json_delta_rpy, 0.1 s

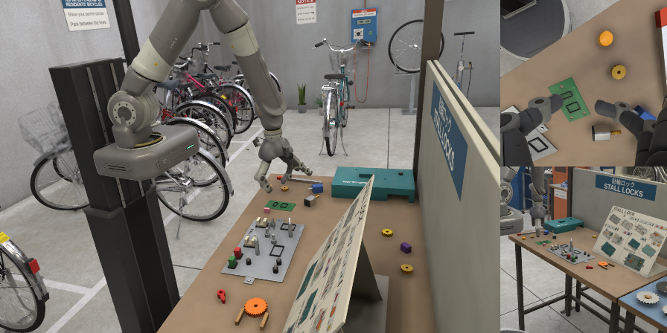R 384 258 61, 1 2 -100, 42 91 2, 45, tips 0 -42 168, 30 123 159, 0 26 160, -30 122 159. Base. Camera 875 -759 599, -47 80 -38, 88 47 -10

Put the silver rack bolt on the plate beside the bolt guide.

{"arm": {"position": {"x": 2.1, "y": 26.2, "z": -2.7}, "rotation": {"roll": 0.0, "pitch": 0.1, "yaw": 3.7}, "grip": 0.21, "thumb": {"thumb_x": 0.0, "thumb_y": 3.4, "thumb_z": -0.5}}}
